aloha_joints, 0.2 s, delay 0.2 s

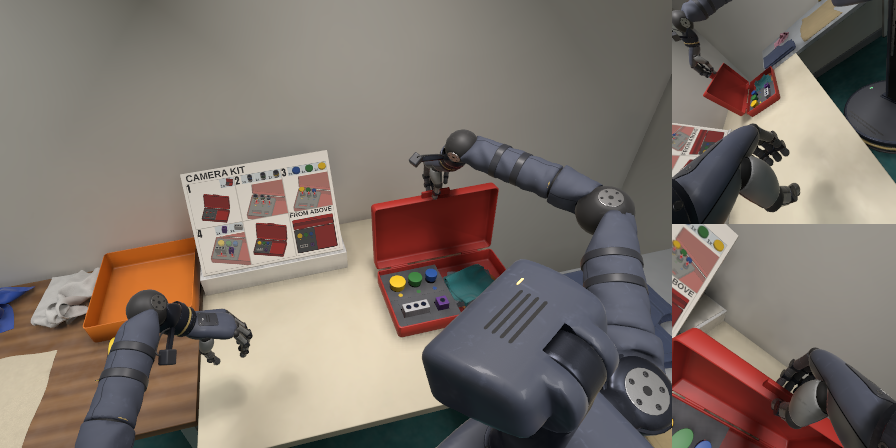R joints 113 40 -109 67 84 -64 40, 712 -320 274, 0 -1 -100, 98 -20 0, 17, tips 15 31 124, 21 63 126, 4 63 125, -12 63 121, -28 65 110. L joints 88 61 -83 83 123 -82 -71, 524 305 173, 0 0 -100, 2 100 0, 41, tips 15 -19 124, 21 -75 125, 4 -75 125, -13 -74 122, -27 -77 110. Torso joints 647. Base. Camera -77 249 977, 72 -26 -64, -39 -92 -7
[1.528, 1.067, -1.446, 1.449, 2.146, -1.427, -1.235, 0.42, 0.015, -0.019, 0.124, 0.021, -0.075, 0.125, 0.004, -0.075, 0.125, -0.013, -0.074, 0.122, -0.027, -0.077, 0.110, 1.974, 0.695, -1.908, 1.163, 1.468, -1.120, 0.701, 0.18, 0.015, 0.031, 0.124, 0.021, 0.063, 0.126, 0.004, 0.063, 0.125, -0.012, 0.063, 0.121, -0.028, 0.065, 0.110, 0.647, 0.000, 0.000, 0.000]

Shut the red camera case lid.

[1.527, 1.068, -1.446, 1.450, 2.145, -1.426, -1.236, 0.43, 0.015, -0.019, 0.124, 0.021, -0.075, 0.125, 0.004, -0.075, 0.125, -0.013, -0.075, 0.122, -0.027, -0.077, 0.110, 2.055, 0.841, -1.958, 1.494, 1.297, -1.082, 0.935, 0.18, 0.015, 0.031, 0.124, 0.021, 0.063, 0.126, 0.004, 0.064, 0.125, -0.012, 0.063, 0.121, -0.028, 0.065, 0.110, 0.648, 0.000, 0.000, 0.000]
